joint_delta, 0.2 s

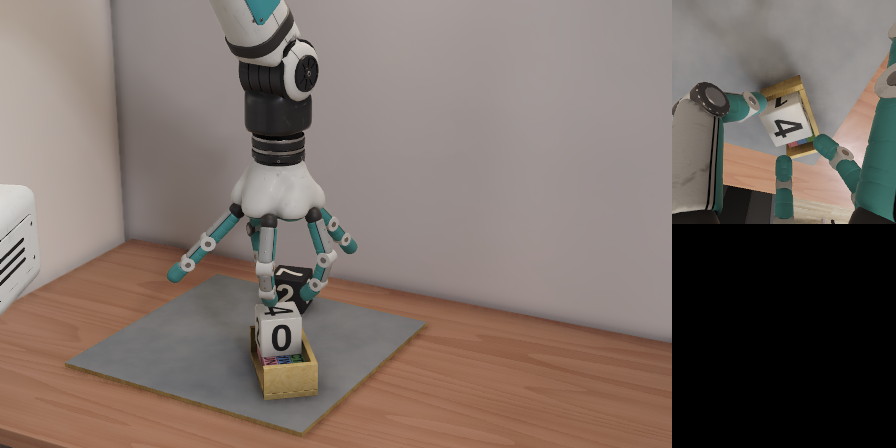R joints 27 45 100 1 35 119, 539 -244 110, 0 2 -100, -85 -53 -1, 61, tips 0 -39 147, 112 -37 129, 23 31 147, -23 31 146, -112 -36 130. Torso joints 764. Base. Camera -652 -427 618, 94 9 -34, 10 -100 1

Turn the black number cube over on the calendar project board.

R495517464523522304499t500500500i500500500m500500500r500500500l500500500 B500500500
